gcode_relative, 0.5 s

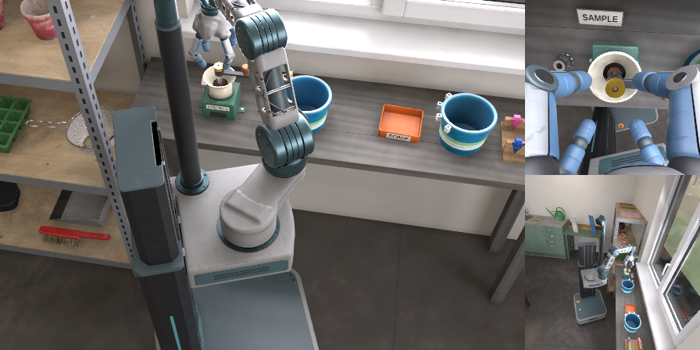R 61 509 218, 0 0 -100, 45 -89 0, 72, tips 0 -46 157, 45 0 158, 0 45 158, -45 0 158. Base. Camera -66 -921 1494, 11 61 -79, 98 -19 -1

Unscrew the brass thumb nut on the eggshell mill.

G91 G1 X5.6 Y3.4 Z-20.9 A0.3 B0.1 C4.9 S60.6
M100 (thumb) 0.0 5.5 -0.7
M100 (index) -5.4 0.0 -0.1
M100 (middle) 0.0 -5.4 -0.1
M100 (ring) 5.4 0.0 -0.1
